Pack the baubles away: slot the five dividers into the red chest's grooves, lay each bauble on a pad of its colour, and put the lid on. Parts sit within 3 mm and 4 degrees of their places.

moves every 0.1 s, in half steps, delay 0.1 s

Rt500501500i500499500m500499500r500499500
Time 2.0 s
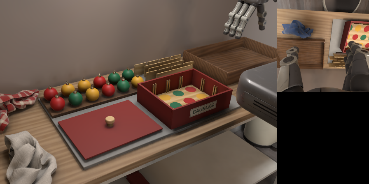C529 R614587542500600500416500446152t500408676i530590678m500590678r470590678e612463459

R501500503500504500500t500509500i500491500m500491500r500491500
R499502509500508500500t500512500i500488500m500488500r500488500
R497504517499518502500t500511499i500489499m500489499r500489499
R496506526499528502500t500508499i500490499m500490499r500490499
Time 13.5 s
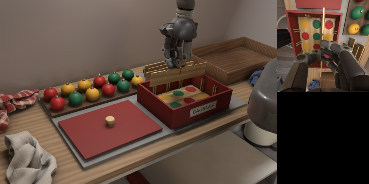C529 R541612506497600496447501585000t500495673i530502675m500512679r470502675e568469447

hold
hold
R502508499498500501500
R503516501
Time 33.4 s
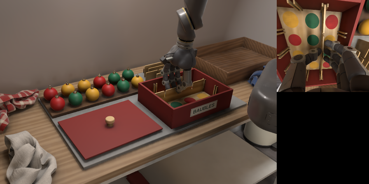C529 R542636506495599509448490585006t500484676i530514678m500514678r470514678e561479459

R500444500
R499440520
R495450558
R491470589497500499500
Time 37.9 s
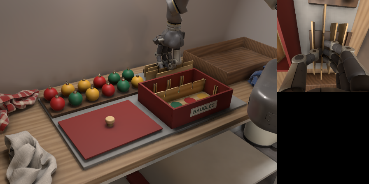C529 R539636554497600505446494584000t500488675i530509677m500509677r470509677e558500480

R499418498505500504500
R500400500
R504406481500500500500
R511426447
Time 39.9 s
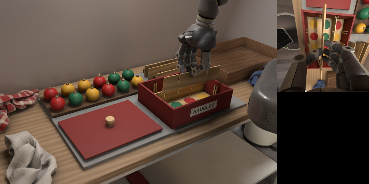C529 R552612491490599507447488584000t500488675i530509677m500509677r470509677e582460438

hold
R501506502497500499500
R499516503494500499500
R499520503496500498500
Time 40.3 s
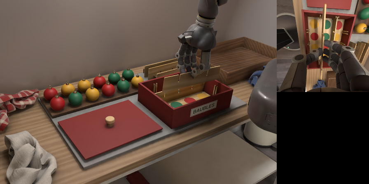C529 R552613491490599506447489584000t500488675i530509677m500509677r470509677e581461438

R504518502
R506514501
R506514501
R500514500502500499500
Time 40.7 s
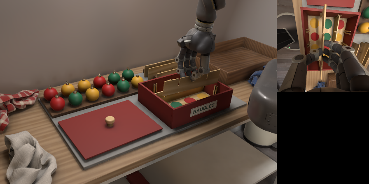C529 R552617492491599505447491585000t500488675i530509677m500509677r470509677e578463442

R497516499502500496500
R498524497502500496500
R496534498504500495500
R496542498
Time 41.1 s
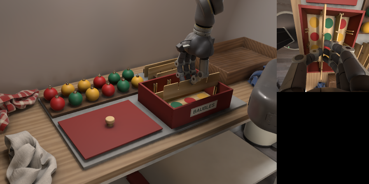C529 R552621491493600506447491584000t500488675i530509677m500509677r470509677e575465445

R496546498
R500546500502500499500t500523488
R500542500
R499532498
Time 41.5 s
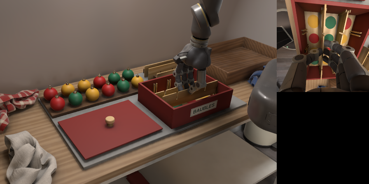C529 R552631491495600507447491584000t500488675i530509677m500509677r470509677e569471452

R500522500
R500512500
hold
hold
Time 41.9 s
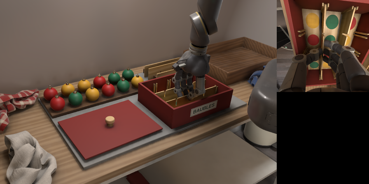C529 R552637491495600508447491584000t500488675i530509677m500509677r470509677e567474457

R500500500
Rt500518492i500490496m500490496r500490496
Rt500506498i500496499m500497499r500497499
Rt500499500i500501500m500501500r500501500
Rt500498500i500502500m500502500r500502500
Rt500498500i500502500m500502500r500502500
hold
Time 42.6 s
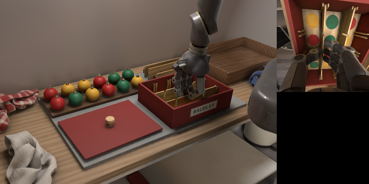C529 R552637491495600508447491584002t500486675i530511678m500511678r470511677e568474457

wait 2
R500498500
R500490500
R500478500
R500456500
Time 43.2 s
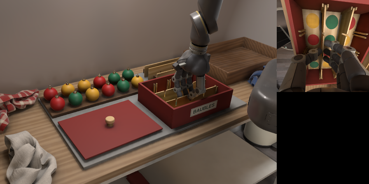C529 R552635491495600508447491584004t500485675i530512678m500512678r470512678e568473456

R500440507i500502500m500501500r500501500
R493444538500502500500t500499500m500502500r500502500
R488460573t500498500i500502500
R483480595m500502500e484516520
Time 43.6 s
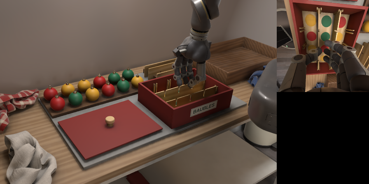C529 R551623497495600508447490585005t500485675i530513678m500513678r470513677e571468447

R483492599500500500500i500501500e478526536
R483498599503502501500
R483500599
R482502600
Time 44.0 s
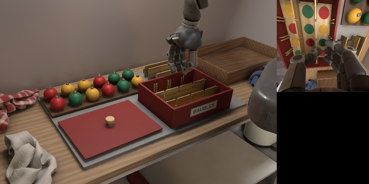C529 R547622519495600508448490585008t500483675i530514678m500515678r470514678e567473454

R482502600504500502500
R485506594
R487510583
R490520561
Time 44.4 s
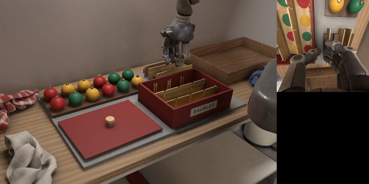C529 R543623540494599509448489585008t500483675i530515678m500515678r470514678e563482465

R492530539
R496526517r500501500
R498518504
R499508498
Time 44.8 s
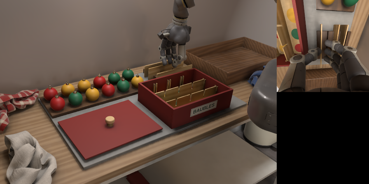C529 R542628548494599509448489585008t500483675i530515678m500515678r470515678e561489473

hold
hold
R502510499501498502500
R503522498501496502500
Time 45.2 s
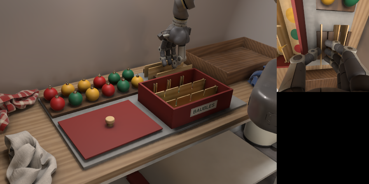C529 R542629548494599510448488585008t500483675i530515678m500515678r470515678e561490473

R503528498500496500500
R501530497
R499524498
R500516500
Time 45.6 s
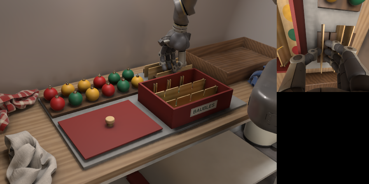C529 R542635547493599510446488584008t500483675i530515678m500515678r470515678e562492476

R502508499
hold
hold
hold
Rt500503500i500496500m500497500r500497500
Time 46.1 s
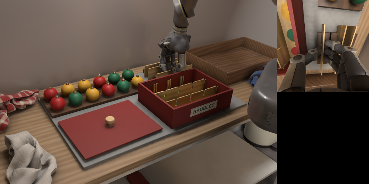C529 R542637547493599510446488583008t500483675i530515678m500515678r470515678e561494477

Rt500504500i500495500m500496500r500496500
R500500500i500495500m500496500
Rt500504501i500495500m500496501r500496501
Rt500499500i500499499m500496500r500496500
Rm500499500r500495500
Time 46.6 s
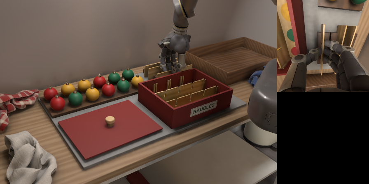C529 R542637547493599510446488584001t500486676i530510679m500511679r470511678e561494477

Rt500510496i500494498m500495498r500496498
Rt500521491i500489496m500491496r500492496
Rt500528485i500485494m500487494r500489494
Rt500526486r500487494
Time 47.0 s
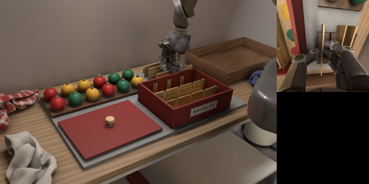C529 R542637547493599510446488584000t500488675i530509678m500510678r470510678e561494477

R500498500i500484493m500486493
R500486500
R500470500m500486494
R500442500
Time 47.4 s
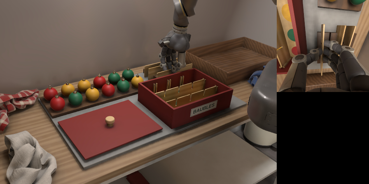C529 R542635547493599510446488584000t500488675i530509678m500509678r470510678e562493476

R500418500
R502402496500496500500
R506404491500490500500
R512430482498478501500
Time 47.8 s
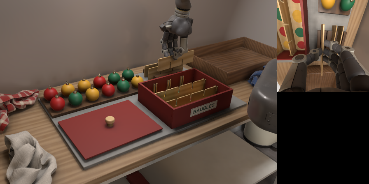C529 R542616546493599511445487582000t500488675i530509678m500509678r470510678e565484469

R518462472497468499500
R523482469497464499500
R520492465498462501500
R521496467498462501500
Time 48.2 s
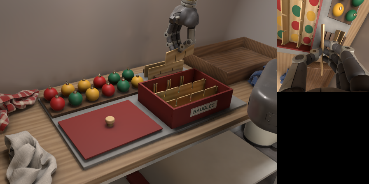C529 R546608540490599507427488567000t500488675i530509678m500509678r470510678e573475463

R521498467498464501500
R521500467497464499500
R521500467497464499500
R521500467498464501500
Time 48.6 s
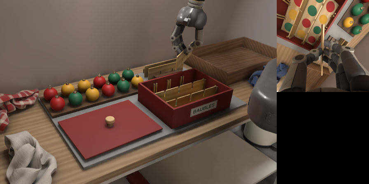C529 R551608533488599503411488543000t500488675i530509678m500509678r470510678e580472462

R520500468498462501500
R521500467497462499500
R521500467497464499500
R520498468497464499500
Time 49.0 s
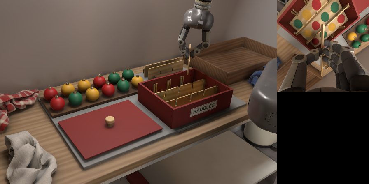C529 R556608525488599499402488516000t500488675i530509678m500509678r470510678e586469461

R520500465497464499500
R520500468497464499500
R520500468497464499500
R521500467497464499500
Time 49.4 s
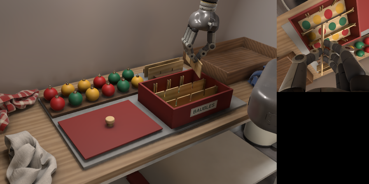C529 R560608518489599494401488488000t500488675i530509678m500509678r470510678e590467459

R520502465497464499500
R518504469497464499500
R516508470497466499500
R515510476499474498500e499498496
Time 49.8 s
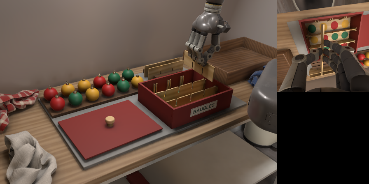C529 R565609510491599489409488461000t500488675i530509678m500509678r470510678e593465457

R511510481500480500500e496500498
R506512487500486500500
R506512494499492498500
R503508498
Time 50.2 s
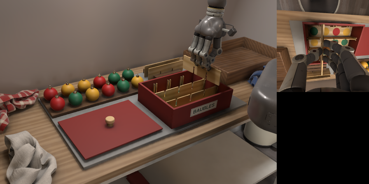C529 R567611506493599488415488449000t500488675i530509678m500509678r470510678e593465457

hold
hold
R500508500500502500500
R500516500499504498500
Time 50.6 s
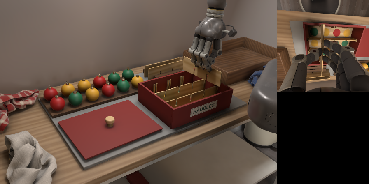C529 R567612506494599488415488448000t500488675i530509678m500509678r470510678e593466458

R498520501
R497518502
R497516502
R498512504501500502500
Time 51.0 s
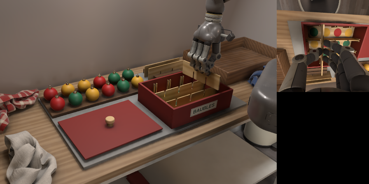C529 R567616507494599487414489449000t500488675i530509678m500509678r470510678e591468461

R501512502504500502500
R503516498505500504500
R503526493505500504500
R503534493507500503500
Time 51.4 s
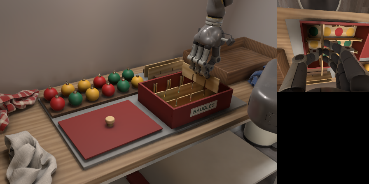C529 R567620507492599490415488449000t500488675i530509678m500509678r470510678e592469463

R502540496507500503500
R501546497504500502500
R502548499
R500544500t500524487i500484492m500487494
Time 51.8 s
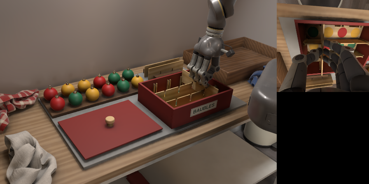C529 R567630506491599493415488449000t500488675i530509678m500509678r470510678e591472468

R500532500
R500522500
R500512500
hold
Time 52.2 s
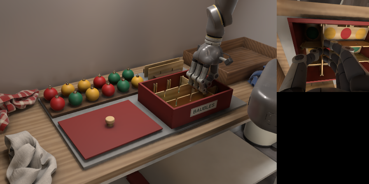C529 R567636506491599493415488449000t500488675i530508678m500509678r470510678e590477474

hold
Rt500518491i500488494m500490495r500490495
Rt500506498i500496499m500497499r500496499
Rt500499500i500501500m500501500r500501500
Rt500498500i500502500m500502500r500502500
Rt500497500i500503500m500503500r500503500
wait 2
Ri500503500m500502500r500502500
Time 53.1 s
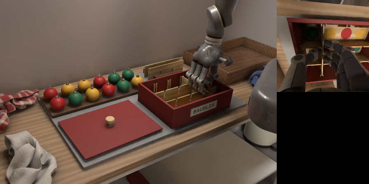C529 R567637506491599493415488449005t500484676i530512678m500513678r470513678e590477474

R500498500t500499500
R500488500
R500474500m500501500
R499450503500502500500t500499500
R495436508500508500500
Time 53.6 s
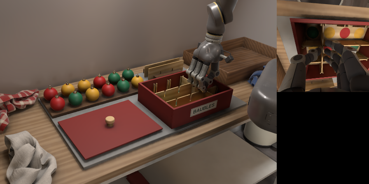C529 R567632506491599493415488449008t500484676i530514678m500514678r470515678e591475472

R484448523498520501500
R475470538498532501500
R471486547498538501500
R473492546499538503500
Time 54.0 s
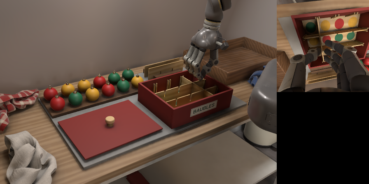C529 R563622512489599495407488465008t500483676i530515678m500515678r470515678e591471465

R475496545501536502500
R472500545501536502500
R470500546501538502500
R472500545501538502500
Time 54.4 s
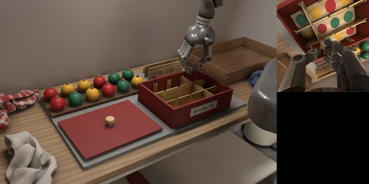C529 R557622523486599498401486493008t500483676i530515678m500515678r470515678e586473468

R473500544501538502500
R472500545501536502500
R472500545501536502500e463518505
R472500545501538502500e462518503
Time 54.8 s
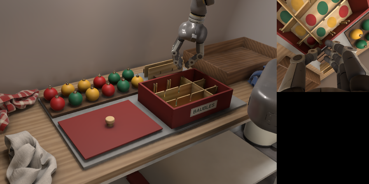C529 R551622533486599502404485522008t500483676i530515678m500515678r470515678e580477470

R471500543503538501500
R472498545503536501500
R472498545501536502500
R472500545501538502500
